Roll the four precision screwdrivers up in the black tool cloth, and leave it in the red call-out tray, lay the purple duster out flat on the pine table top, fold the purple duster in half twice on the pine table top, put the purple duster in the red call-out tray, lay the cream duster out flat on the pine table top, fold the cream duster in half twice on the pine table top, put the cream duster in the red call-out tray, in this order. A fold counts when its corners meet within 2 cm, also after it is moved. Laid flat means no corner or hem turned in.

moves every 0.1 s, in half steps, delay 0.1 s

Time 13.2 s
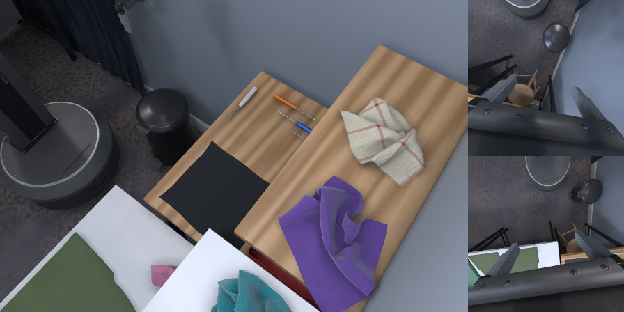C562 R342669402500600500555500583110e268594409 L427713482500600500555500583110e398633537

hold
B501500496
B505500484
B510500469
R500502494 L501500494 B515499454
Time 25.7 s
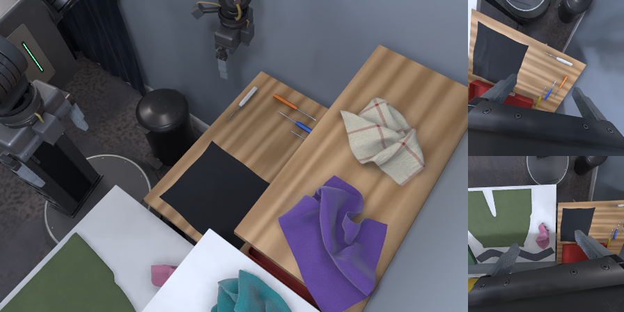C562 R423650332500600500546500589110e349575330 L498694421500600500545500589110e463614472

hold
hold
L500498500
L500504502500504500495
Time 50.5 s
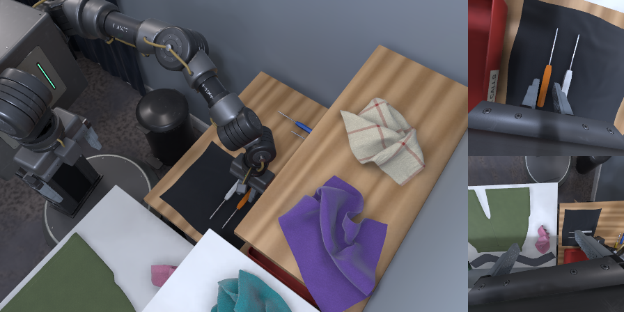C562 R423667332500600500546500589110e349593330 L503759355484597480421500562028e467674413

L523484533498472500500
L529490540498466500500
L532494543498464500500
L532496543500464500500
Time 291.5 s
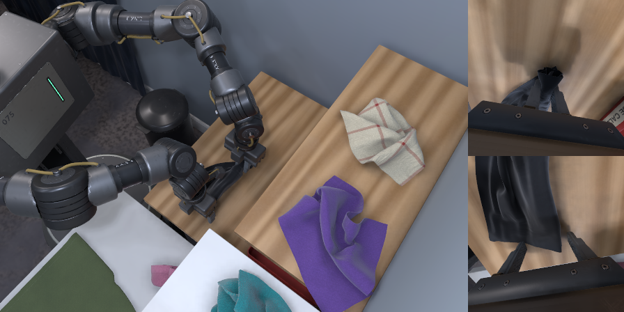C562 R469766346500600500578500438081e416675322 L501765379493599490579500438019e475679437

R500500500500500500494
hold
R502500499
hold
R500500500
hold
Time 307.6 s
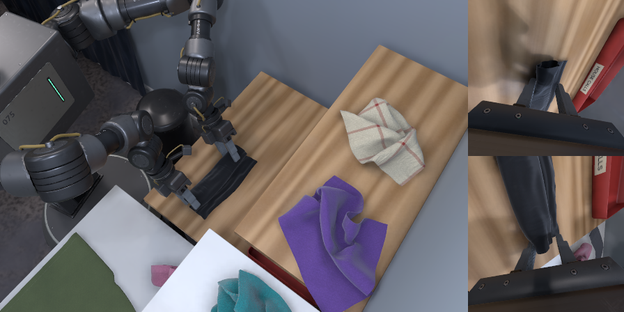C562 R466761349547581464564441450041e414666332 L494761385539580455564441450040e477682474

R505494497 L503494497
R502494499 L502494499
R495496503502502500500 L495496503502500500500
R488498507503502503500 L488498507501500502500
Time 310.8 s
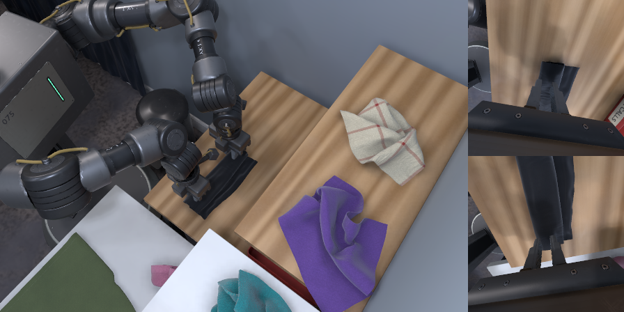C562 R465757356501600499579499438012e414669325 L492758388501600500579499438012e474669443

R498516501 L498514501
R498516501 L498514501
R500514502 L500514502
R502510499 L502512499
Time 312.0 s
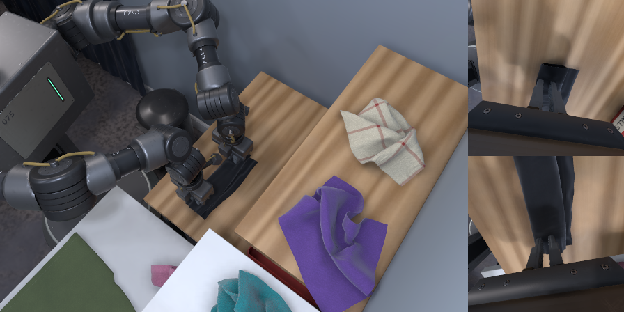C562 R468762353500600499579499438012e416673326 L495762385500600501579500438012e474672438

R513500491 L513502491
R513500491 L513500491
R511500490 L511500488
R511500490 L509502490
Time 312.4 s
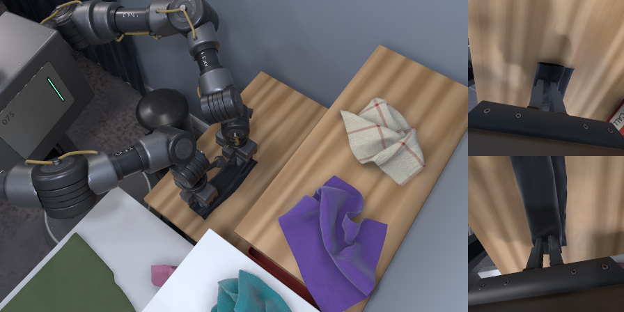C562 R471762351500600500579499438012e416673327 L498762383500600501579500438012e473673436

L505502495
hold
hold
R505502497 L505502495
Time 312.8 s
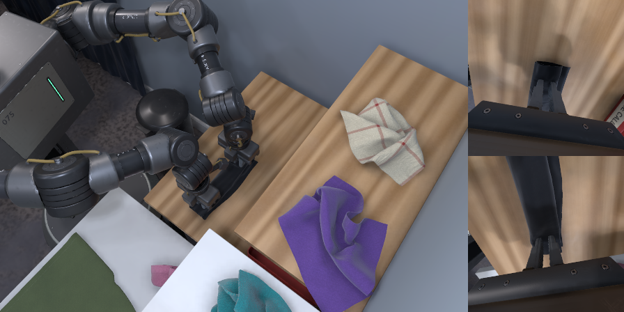C562 R472762350500600499579499438012e416673328 L499762382500600501579500438012e473673435

R510502492 L511502490
R513502489 L513502489
R513502489 L513502489
R513502489 L515502489
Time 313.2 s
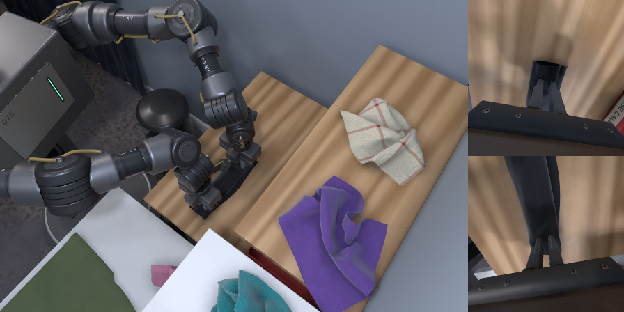C562 R474762349500600500579499438012e417674329 L501762381500600501579500438012e472674432

R513502489 L515502489
R514502487 L514502487
R513502489 L513502489
R513502489 L513502489
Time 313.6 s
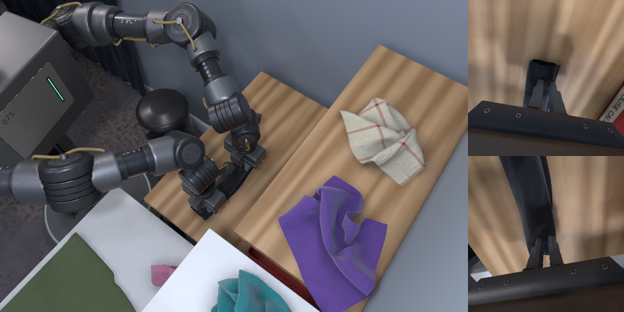C562 R477762347500600500579500438012e417676331 L503762379500600501579500438012e471675428

R515502489 L515502489
R515502489 L515500489
R513502489 L513502489498500500500
R513502491 L513502489
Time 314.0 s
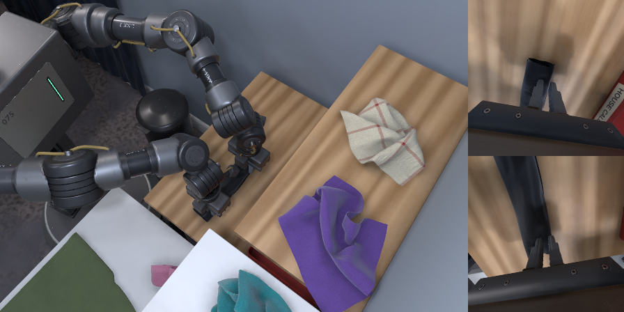C562 R479762345500600500579499438012e418677333 L506762376500600501579500438012e470676424

R513500491500500500504 L513502489500500500504
R510494494 L510496492
R505488495500500500508 L505490495500500500508
R502484499 L502484499
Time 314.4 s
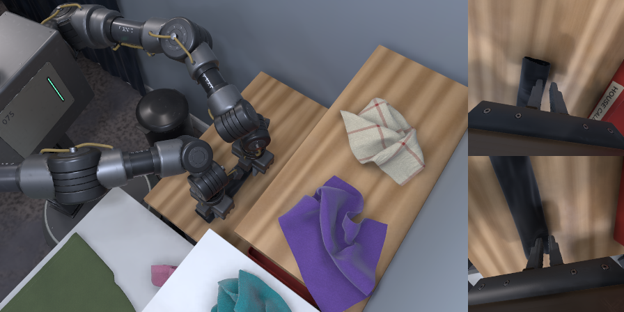C562 R481761343500600500579500438020e418678336 L509761375500600500579500438020e469677421

R500482500 L500482500
L500488500
hold
R500500498 L500500500
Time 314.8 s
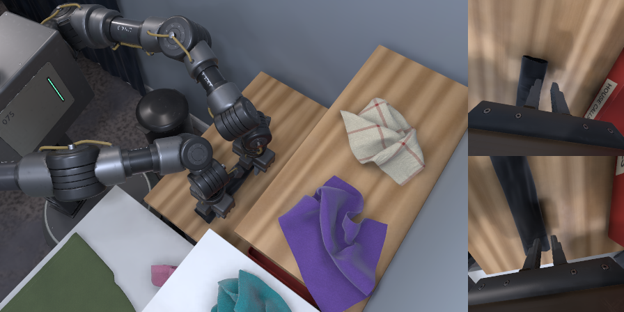C562 R482759343500600500579500438020e418677336 L509759375500600500579500438020e468675421

hold
hold
R493496502500500500514 L495496505500500500514
R488492505500500500528 L491492510500500500528
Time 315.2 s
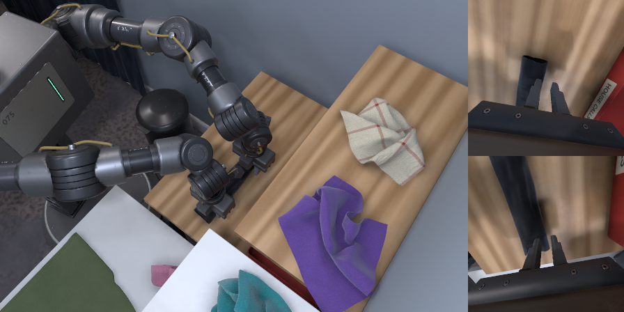C562 R482759343500600500579500438020e418676335 L509759375500600500579500438020e469675421

R486490507 L488490514
R484490506500500500531 L488490514500500500522
R483492508 L489492512
R484492506500500500516 L489492512500500500514
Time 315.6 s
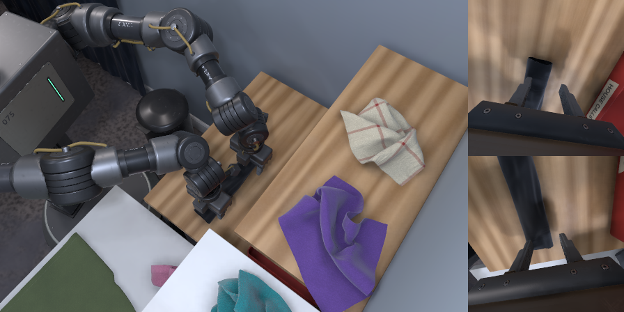C562 R479757344500600500579500438060e417674333 L507757377500600500579500438062e470673425

R484492506 L489492512
R486490507 L489492512
L492494508
R498498501
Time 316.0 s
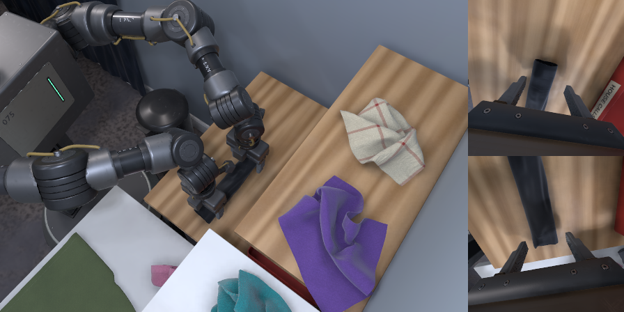C562 R476755345501600500579499438076e416671329 L504755380500600500579500438076e471671430

hold
hold
hold
R497512497 L496512499
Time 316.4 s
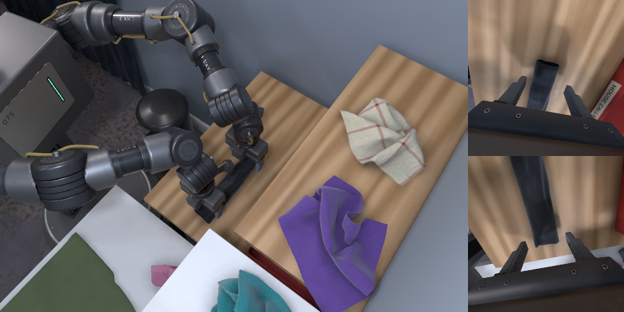C562 R476755345500600500579500438076e416671329 L504755380500600500579500438076e471671430

R493524494 L493524496
R491532494 L491532496
R495530495 L493530496
R495526497 L494526499
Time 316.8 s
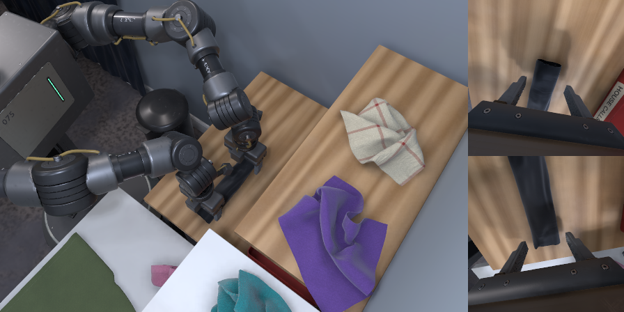C562 R475760345500600500579500438076e416673327 L503760379500600500579500438076e472674430

R497522497500500500497 L496522499
R499522498 L498522500
R500520498 L500520498
R500512500 L500512500
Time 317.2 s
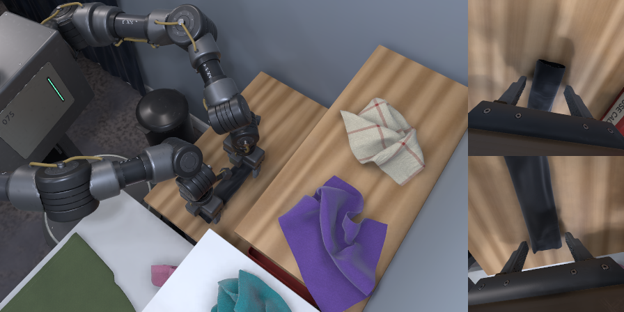C562 R474764344500600500579500438073e416676326 L502764379500600500579500438076e472676430

hold
hold
R500500500500500500496 L498500500500500500494
hold
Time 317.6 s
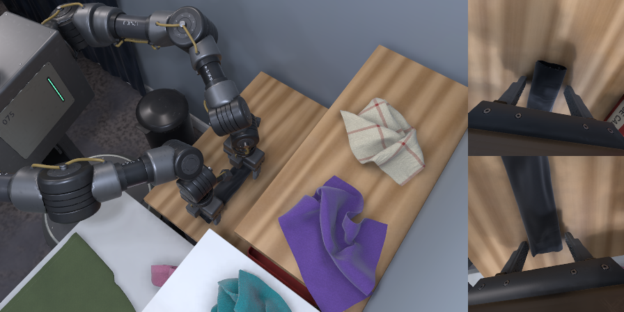C562 R474766344500600500579500438069e417677326 L502766379500600500579500438076e473677430

hold
L500500500500500500497
R498500500500500500495 L500500500500500500494
hold
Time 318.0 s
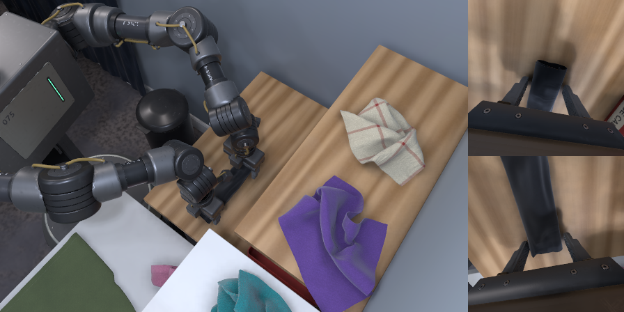C562 R474766344500600500579500438064e417677326 L502766379500600500579500438064e473678430

hold
hold
R500498500500500500494 L500500500500500500495
hold
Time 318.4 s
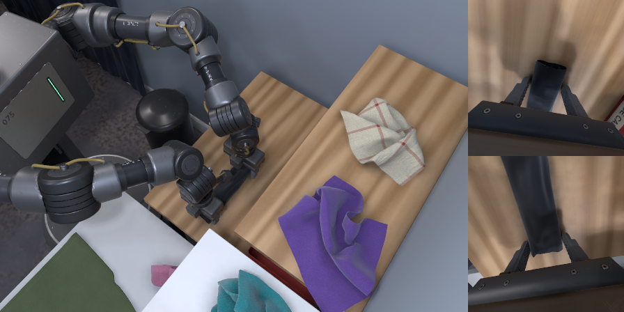C562 R474766344500600500579500438058e417677326 L502766379500600500579500438059e473678429

hold
hold
R500500500498500500494 L500498500500500500494
hold
R500500502500500500500
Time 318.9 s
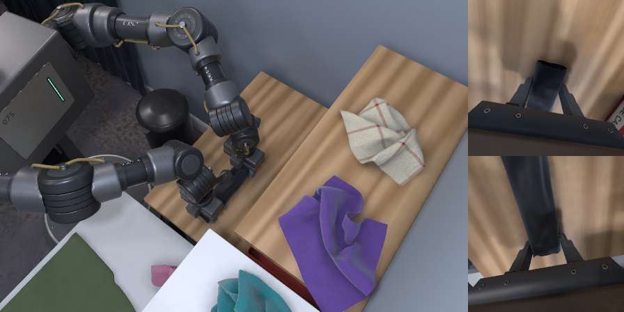C562 R474766344500600499579499438052e417677326 L502766379500600500579500438053e472678429

hold
R500500500500500500495 L500500500500500500495
hold
hold
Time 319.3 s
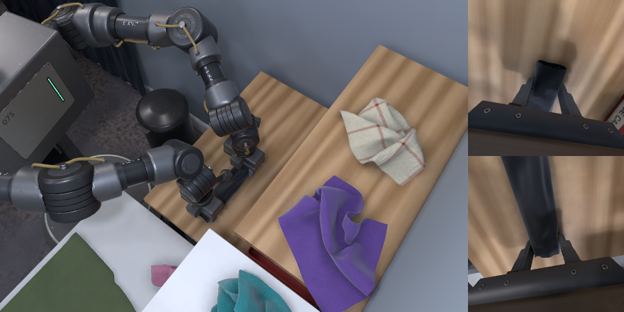C562 R474766344500600499579499438047e417677326 L502766379500600500579500438048e472678429

hold
R500500500500500500495 L498500500500500500494
hold
hold
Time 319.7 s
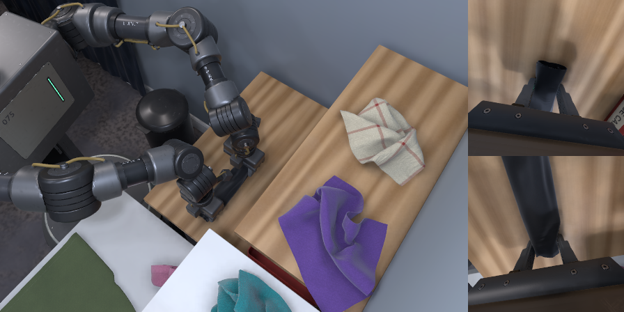C562 R474766344500600499579499438042e417677326 L502766379500600500579500438042e473678429

hold
R498500500500500500494 L500500500500500500495
hold
hold
hold
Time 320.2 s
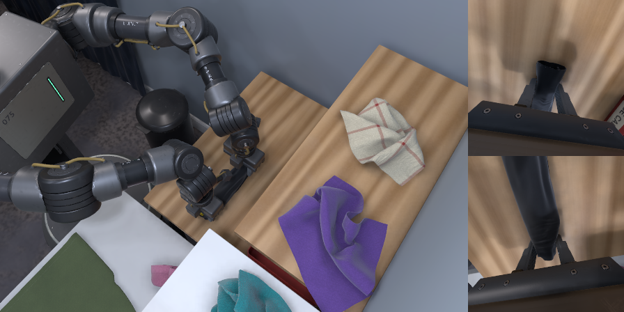C562 R474766344500600499579499438036e417677326 L502766379500600500579500438037e473678429

R500498500500500500495 L500500500500500500494
hold
R500500500
hold
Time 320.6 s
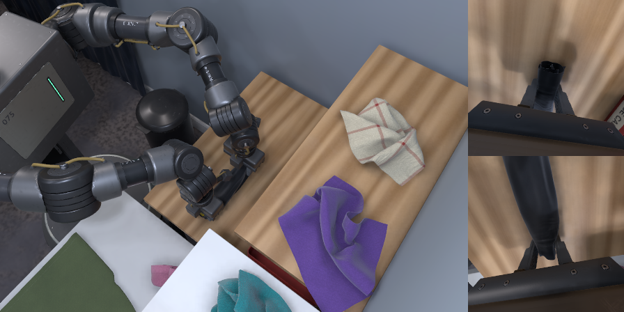C562 R474766344500600499579499438031e417677326 L502766379500600500579500438031e473678429

R500500500500500500495 L500500500500500500495
hold
hold
hold
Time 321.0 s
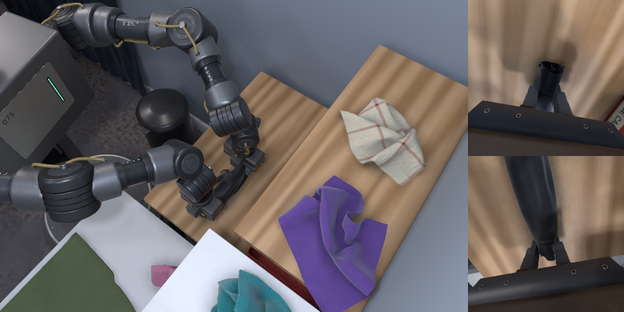C562 R474766344500600499579500438026e417677326 L502766379500600500579500438026e473678429

R500500500500500500495 L500498502500500500495
hold
L500500500
hold
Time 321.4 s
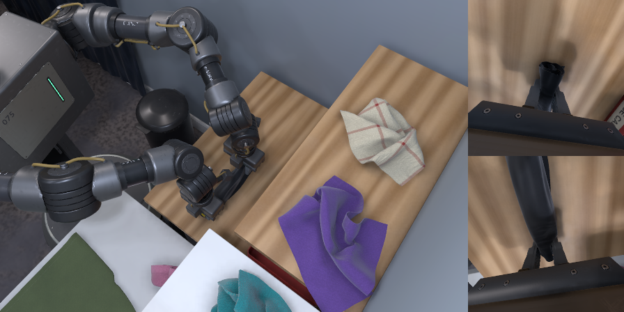C562 R474766344500600499579500438021e417677326 L502766379500600500579500438022e473678430

hold
hold
hold
hold
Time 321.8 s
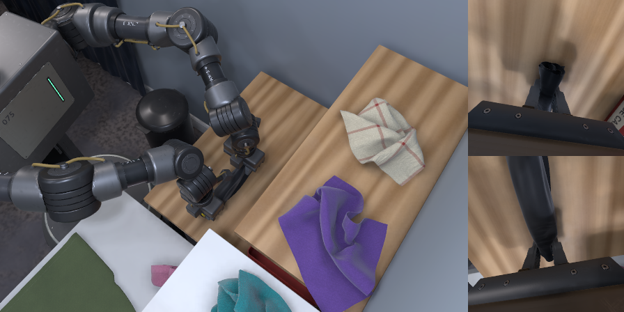C562 R474766344500600499579500438021e417677326 L502766379500600500579500438022e473678429

hold
R500500500500500498494 L500500500500500500494
hold
R500500500500500500500
hold
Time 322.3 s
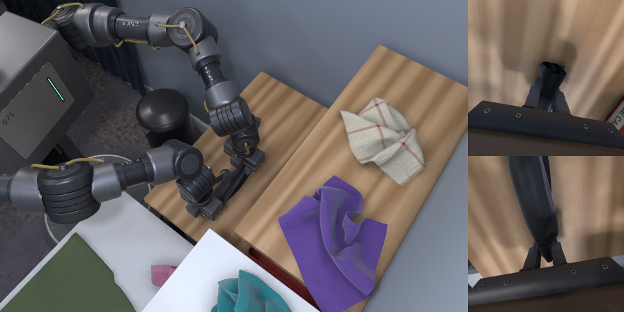C562 R474766344501600500579499439019e417677326 L502766379500600500579500438022e473678429

hold
R500500500500502500494 L498500501500500500494
hold
L500500500
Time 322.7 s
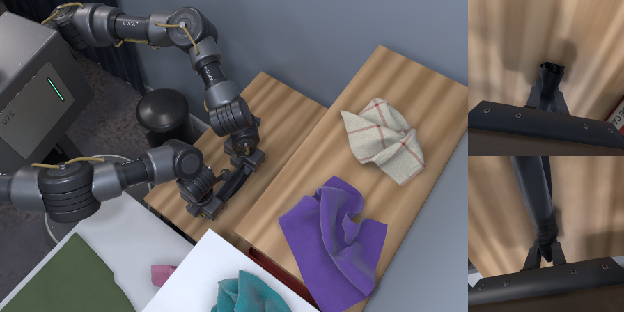C562 R474766344500600500579500438019e417677326 L502766379500600500579500439018e473678430

hold
hold
R500500498500500500500
L500500500
R500494498 L502494500
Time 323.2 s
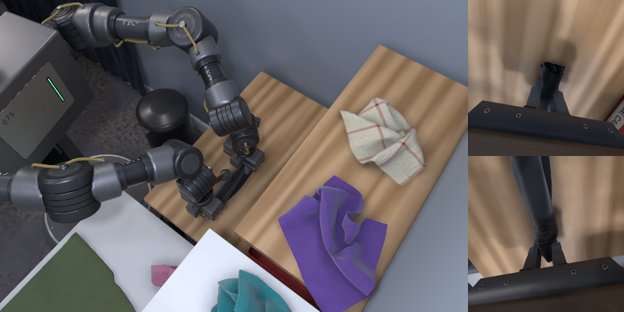C562 R474766344500600500579500439019e417677326 L502766379500600500579500439018e473678430

R503488497499500498500 L502490499499500498500e498486501
R503484497 L502486499
R503484497499500498500 L500482498497500497500
R505482497499500498500 L503480497497500497500
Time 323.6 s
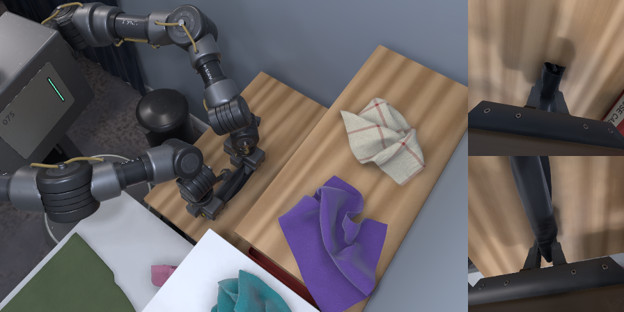C562 R475764343501600499579498439019e416675326 L503764378501600500579499439018e472676430

R507478496497500495500 L505480495497502495500
R510472492494502492500 L511474490494502492500
R512468486491502487500 L514468487491500487500
R514464485487500484500 L516462485489500485500
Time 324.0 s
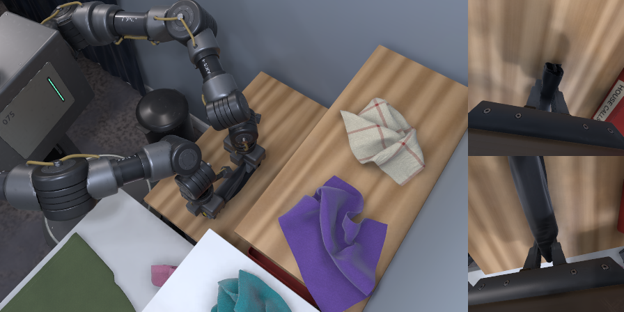C562 R476760342504600497579494438019e416672326 L504760377504600497578494438018e472673432

R518460484487500484500 L516460485487500484500
R521462483487500484500 L519462482487500484500
R521464481487500484500 L521464481487500484500
R524470477487500484500 L526470478487500484500
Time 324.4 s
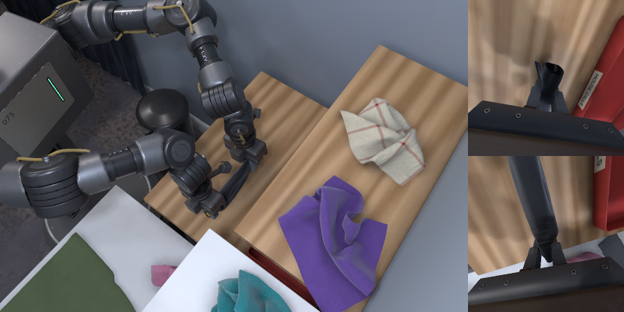C562 R480752339515598488577481439019e414667325 L508752374515598489577481439018e472669436

R530474472487500484500 L530474472487500484500
R534478471487500484500 L535476470487500484500
R536480470487500484500 L535478470487500484500
R537478468488500483500 L535480468487500484500
